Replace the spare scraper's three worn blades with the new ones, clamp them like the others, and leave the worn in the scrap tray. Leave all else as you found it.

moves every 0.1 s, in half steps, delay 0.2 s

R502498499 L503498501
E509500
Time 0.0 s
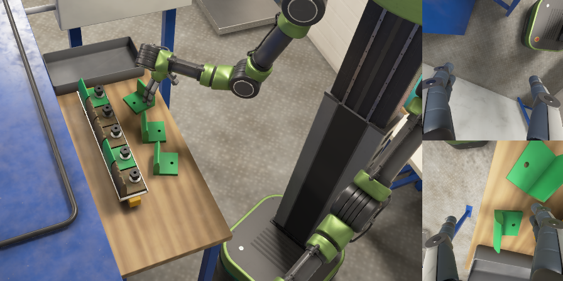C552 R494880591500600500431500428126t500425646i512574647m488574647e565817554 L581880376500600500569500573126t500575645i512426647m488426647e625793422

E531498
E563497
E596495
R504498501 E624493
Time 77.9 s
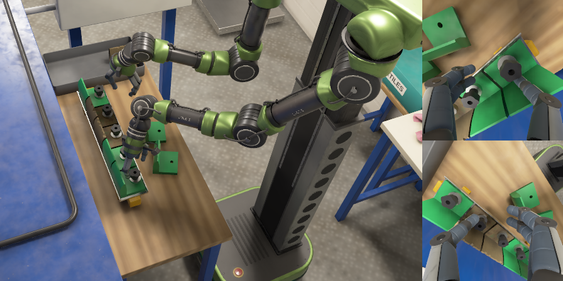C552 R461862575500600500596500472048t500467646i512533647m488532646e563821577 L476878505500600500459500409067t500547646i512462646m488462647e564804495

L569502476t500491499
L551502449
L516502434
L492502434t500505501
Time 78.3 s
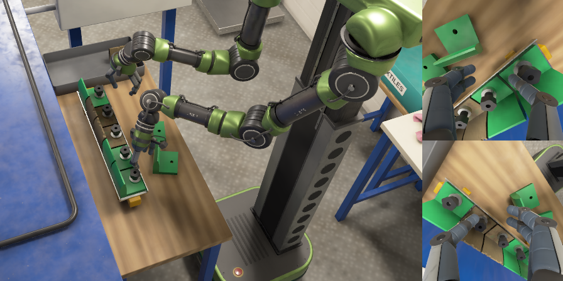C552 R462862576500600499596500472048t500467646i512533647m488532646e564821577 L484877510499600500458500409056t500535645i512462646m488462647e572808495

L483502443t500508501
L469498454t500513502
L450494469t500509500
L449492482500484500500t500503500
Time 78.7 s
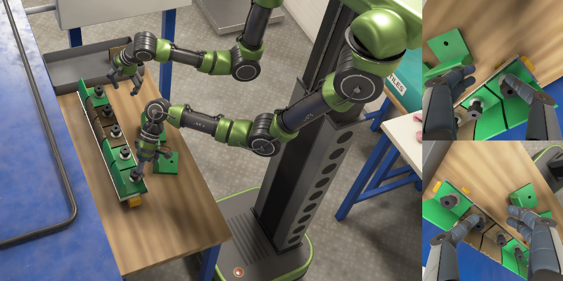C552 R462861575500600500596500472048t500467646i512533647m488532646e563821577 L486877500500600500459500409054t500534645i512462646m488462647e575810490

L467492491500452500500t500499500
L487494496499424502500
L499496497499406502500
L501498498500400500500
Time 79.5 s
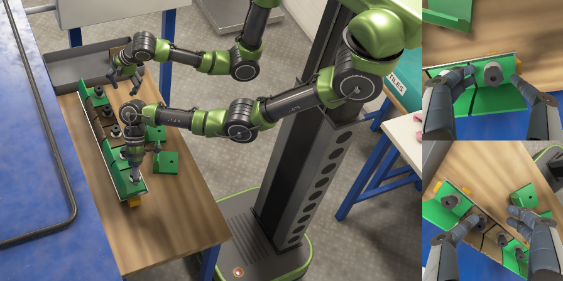C552 R462862576500600500596500472048t500467646i512533647m488532646e564821577 L477877496499600500522501402060t500540646i512462646m488462647e554797493

hold
hold
hold
Lt500496500i500504500m500504500
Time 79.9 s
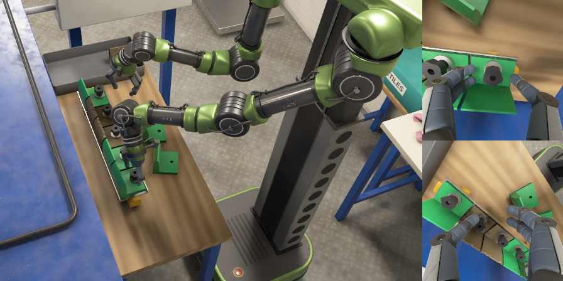C552 R462862576500600500596500472048t500467646i512533647m488532646e564821577 L477877496500600499543500410060t500539646i512462646m488462647e549792493

Lt500495500i500505500m500505500
Lt500495500i500505500m500505500
Lt500495500i500505500m500505500
Lt500495500i500505500m500505500
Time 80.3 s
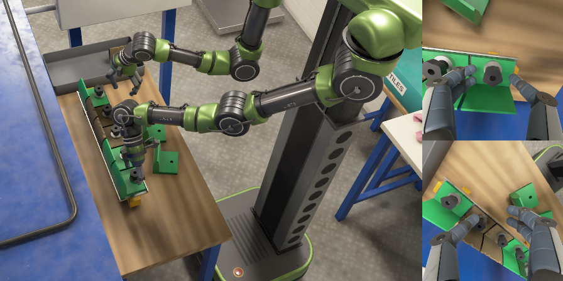C552 R462862576500600500596500472048t500467646i512533647m488532646e564821577 L477877496500600499543500410055t500537646i512465647m488465647e549792493

Lt500495500i500505500m500505500
Lt500495500i500505500m500505500
Lt500494500i500505500m500505500
Lt500494500i500505500m500505500
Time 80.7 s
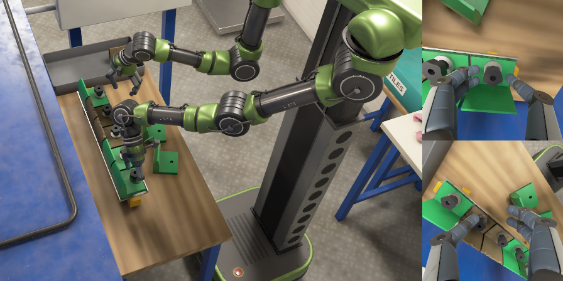C552 R462862576500600500596500472048t500467646i512533647m488532646e564821577 L477877496500600499543500410043t500531646i512471647m488470647e549792493

Lt500494500i500505500m500505500
Lt500499500i500505500m500505500
Li500505500m500505500
Li500505500m500505500
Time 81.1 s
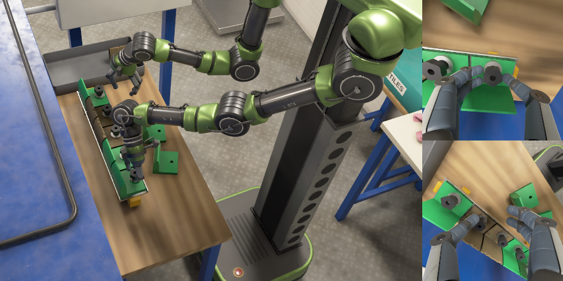C552 R462862576500600500596500472048t500467646i512533647m488532646e564821577 L477877496500600499543500410032t500525646i512476647m488476647e549792493

Lt500494498i500503499m500503499
Lt500484495i500509497m500509497
Lt500476490i500515494m500515494
L503498499502504501500t500474489i500518493m500518493
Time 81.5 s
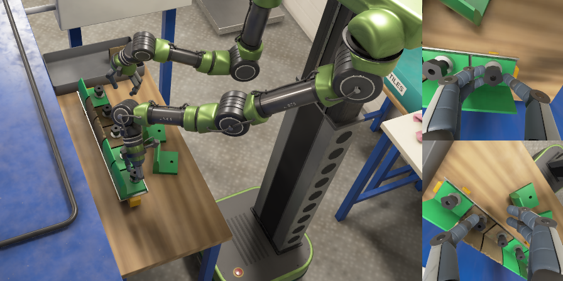C552 R462862576500600500596500472048t500467646i512533647m488532646e564821577 L477877496500600499543500410029t500526646i512480647m488480647e549792493

L503498499502526501500
L502498501500550500500i500518493
L502498501500570500500
L502498501499578502500
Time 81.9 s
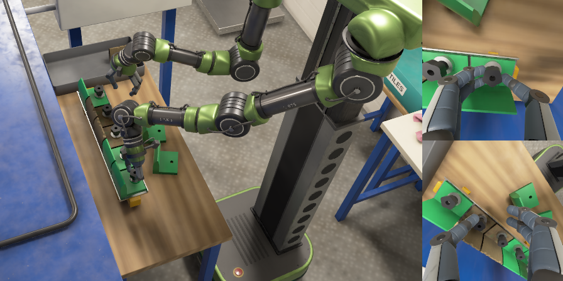C552 R462862575500600500596500472048t500467646i512533647m488532646e564821577 L477877496500600500540500408025t500523645i512480646m488481646e550793493

L503498499499582502500
L503498499499582502500
L503498499498584499500
L504498500498582499500
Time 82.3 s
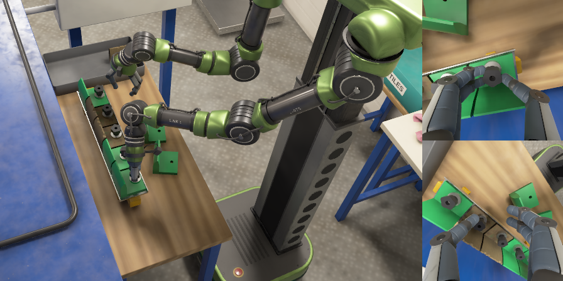C552 R462862575500600500596500472048t500467646i512533647m488532646e564821577 L477877496500600501500501400025t500523645i512480646m488481646e559800492

L504498500499582502500
L504498500499578502500
L503498499499556502500
hold
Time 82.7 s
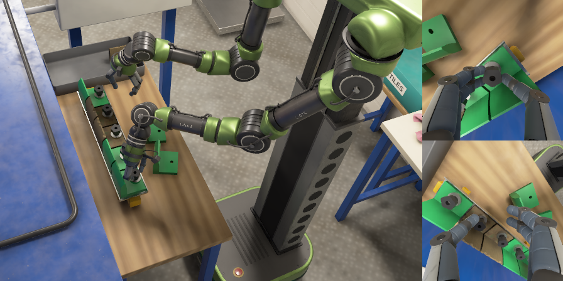C552 R462862576500600500596500472048t500467646i512533647m488532646e563821577 L477877496500600500455500411025t500523645i512480646m488481646e568807490

hold
hold
hold
L504498500t500482493i500515495m500514495
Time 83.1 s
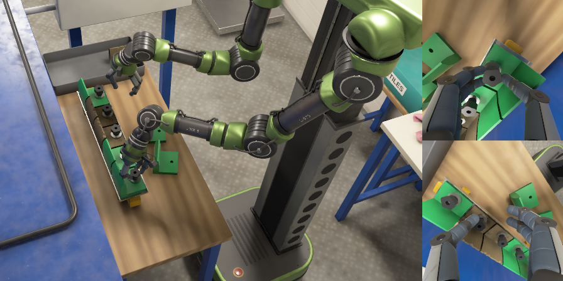C552 R462862576500600500596500472048t500467646i512533647m488532646e564821577 L477877496500600500435500424025t500523645i512480646m488481646e572809489

L505496503500504500500t500494499i500505499m500505499
Lt500501500i500499500m500499500
L505494503t500502500i500498500m500498500
L505480503t500502499i500497500m500496500
L506460501502500501500t500502500i500496500m500496500
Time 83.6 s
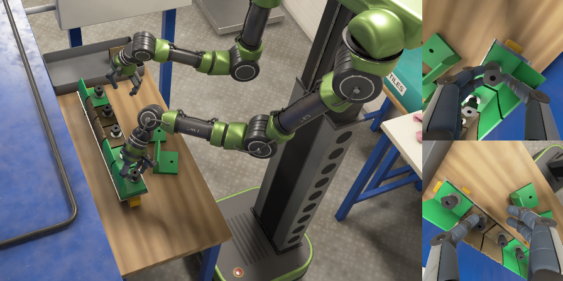C552 R462862576500600500596500472048t500467646i512533647m488532646e563821577 L477877496500600500435500424028t500525645i512479647m488480646e572810489

L504434500500492500500t500505500i500493500m500492500
L504420495500482500500i500494500
L503418495500476500500t500502500
L504430495500476500500i500498500
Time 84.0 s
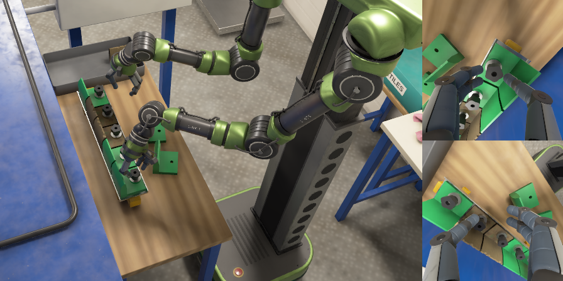C552 R462862576500600500596500472048t500467646i512533647m488532646e564821577 L478872497500600500435500424037t500529645i512475647m488475647e573810488

L504454497500484500500m500499500
hold
L503490499500496500500
L503496499
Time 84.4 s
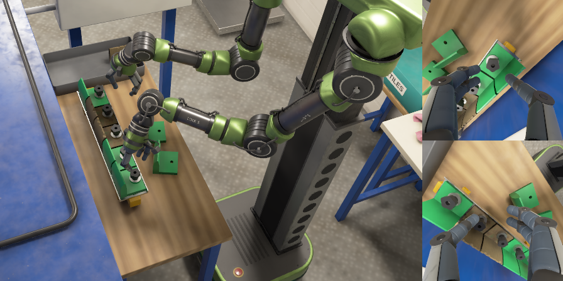C552 R462862576500600500596500472048t500467646i512533647m488532646e563821577 L478860496499600500445500417043t500531645i512471647m488471647e572809489

hold
hold
B500498500
B500491500
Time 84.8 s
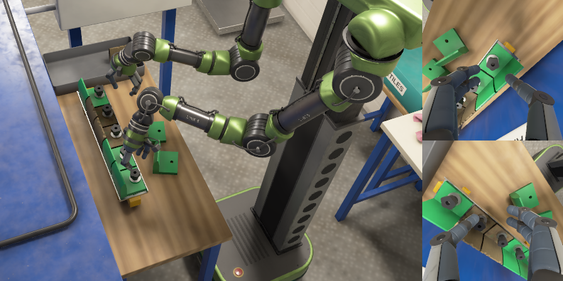C552 R462862576500600500596500472048t500467646i512533647m488532646e563821577 L478859496499600500446500416043t500531645i512470647m488470647e571809489

B500481499
B500470498
B500461498
B500454498
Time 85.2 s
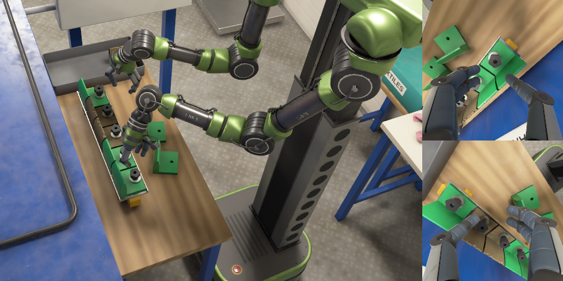C552 R460861579500600500596500472048t500467646i512533647m488532646e562821580 L476859500499600500446500416043t500531645i512470647m488470647e570809492

B500448497
B499443497
B499440497
B500440497
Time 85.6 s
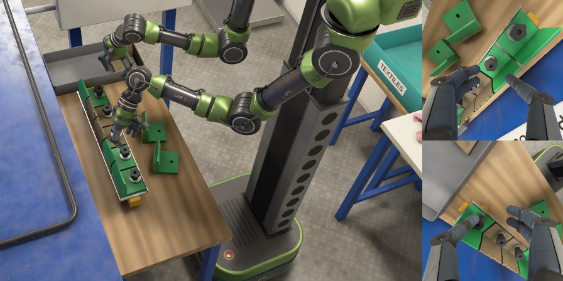C552 R451862600500600500596500471048t500467646i512533647m488532646e554821597 L466859520499600500445500416043t500531645i512470647m488470647e561809509

B500441496
B500443497
B500447497
B500454498
